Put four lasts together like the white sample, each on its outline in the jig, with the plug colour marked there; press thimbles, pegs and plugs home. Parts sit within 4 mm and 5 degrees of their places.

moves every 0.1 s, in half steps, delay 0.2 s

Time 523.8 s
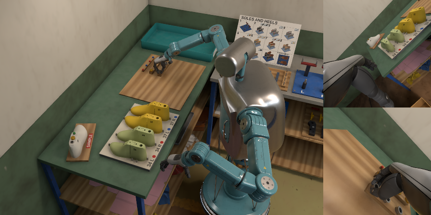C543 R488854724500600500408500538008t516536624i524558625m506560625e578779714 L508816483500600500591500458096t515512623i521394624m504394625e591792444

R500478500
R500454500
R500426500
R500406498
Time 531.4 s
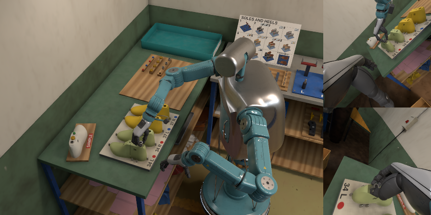C543 R465830540497600500422498438008t515535624i524557625m506559625e510791624 L508816483500600500591500458096t515512623i521394624m504394625e591792444

R500504500500490500500
R500504500500490500500
R500502500500490500500
R500502502500490500500
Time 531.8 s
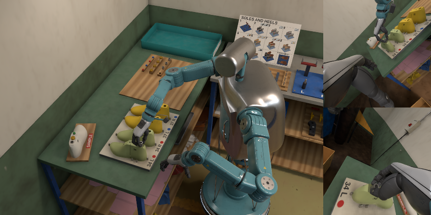C543 R465830540497600500425498434008t515535624i524557625m506559625e510791625 L508816483500600500591500458096t515512623i521394624m504394625e591792444

R500504502500492500500
R500504500500492500500
hold
hold
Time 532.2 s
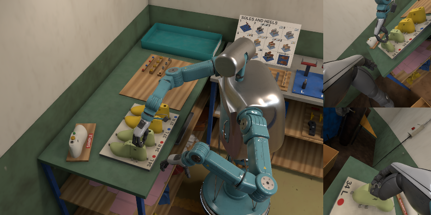C543 R465831540497600500430498428008t515535624i524557625m506559625e510792625 L508816483500600500591500458096t515512623i521394624m504394625e591792444

hold
Rt500504499i500498499m500497499
Rt500499500i500499500m500499500
Ri500501500m500501500
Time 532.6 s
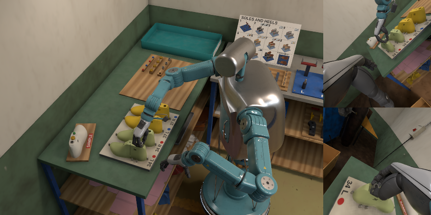C543 R465832540497600500432498426008t515535624i524557625m506559625e510792626 L508816483500600500591500458096t515512623i521394624m504394625e591792444

Rt500499500i500502500m500502500
Rt500499500i500503500m500503500
Rt500497500i500503500m500503500
Rt500493500i500508500m500506500
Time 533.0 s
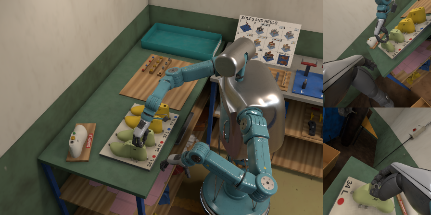C543 R465832540497600500432498426011t515533624i524559625m506561625e510792626 L508816483500600500591500458096t515512623i521394624m504394625e591792444

hold
hold
hold
R500490500
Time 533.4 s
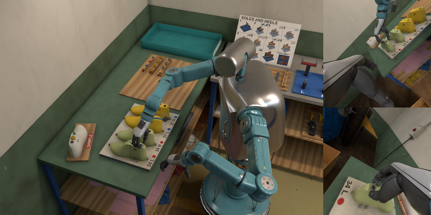C543 R465831540497600500432498426024t515527624i524566625m506567625e510792626 L508816483500600500591500458096t515512623i521394624m504394625e591792444

R500476500
R492472492500500498500e500472488
R476484480500500494500e504466464
R472494476e506470456
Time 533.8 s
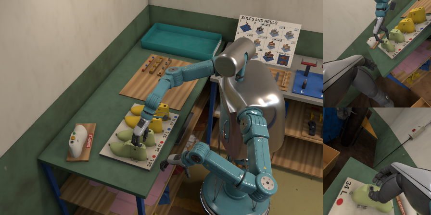C543 R465828540497600500432498426026t515527624i524567625m506568625e510791625 L508816483500600500591500458096t515512623i521394624m504394625e591792444

R482502484500500498500e504482468
R492506492e504492488
R496514498e500498498
R498520500e500504502
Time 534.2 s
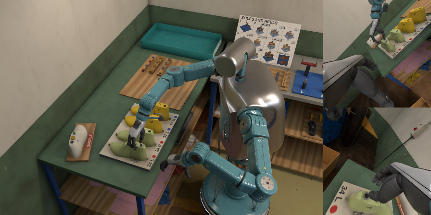C543 R461827536500600500432500426026t515527624i524567625m506568625e511785618 L508816483500600500591500458096t515512623i521394624m504394625e591792444

R500520500e500506502
R502516500
R500516500
R498518500500500498500
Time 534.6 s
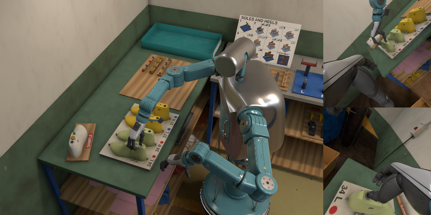C543 R460831536499600500432500426026t515527624i524567625m506568625e511786618 L508816483500600500591500458096t515512623i521394624m504394625e591792444

R498524500
R500522502
R500528502
R498528500
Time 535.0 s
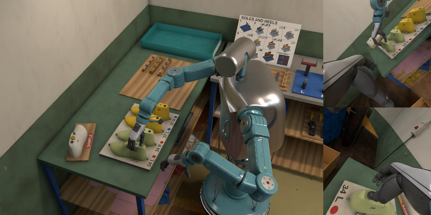C543 R461833536500600500432500426026t515527624i524567625m506568625e511787618 L508816484500600500591500458096t515512623i521394624m504394625e591792444

hold
Rt501498501
Rt501498502
Rt502498502
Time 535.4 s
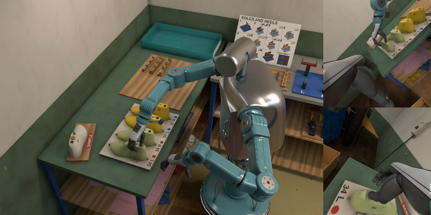C543 R461833536500600500432500426025t514527623i524567625m506568625e511787617 L508816484500600500591500458096t515512623i521394624m504394625e591792444

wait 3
R498528502
Rt502497501
R498514502
R498490502t502495501i500501500
R498458506t502493502i500502500m500501500e496468516
R500422516e494444522
R500426546498504502500t499500500e488458550
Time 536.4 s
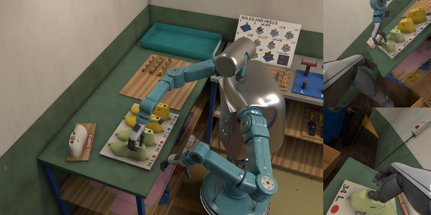C543 R461832536501600501432501426026t516527625i524567625m506568625e511787618 L508816483500600500591500458096t515512623i521394624m504394625e591792444

R502458580500508500500t499502499
R500488606500512500500t499503499
R499496614500512500500
R501500614500512498500
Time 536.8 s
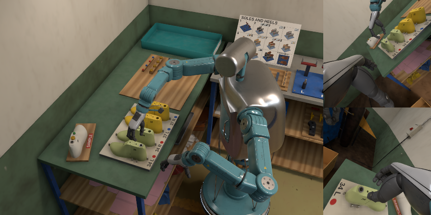C543 R461819546500600500430500428030t516523625i524569625m506569625e509779628 L508816483500600500591500458096t515512623i521394624m504394625e591792444

R501502614500512498500e512500604
R501502616500512498500
R501500616500512498500
R501500614502512498500
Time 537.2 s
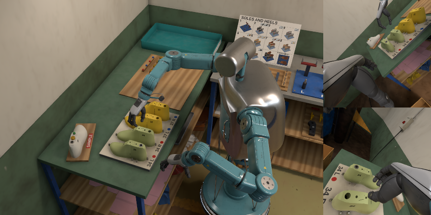C543 R461819567499600499425499434029t516524625i524569625m506569625e509780652 L508816483500600500591500458096t515512623i521394624m504394625e591792444

R501502614502512498500
R503502614502512500500e542500584
R505502614500512500500e548498582
R507500614500514498500e552500576
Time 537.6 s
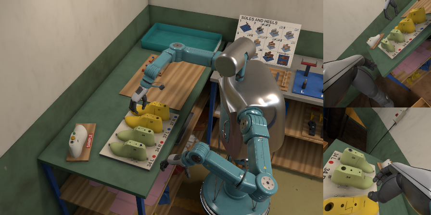C543 R461819594500600499418499442029t516525625i524569625m506569625e516781672 L508816483500600500591500458096t515512623i521394624m504394625e591792444

R509500614500516498500e556502570
R511500612500516498500e560500566
R513500612502518500500
R515500612502520500500
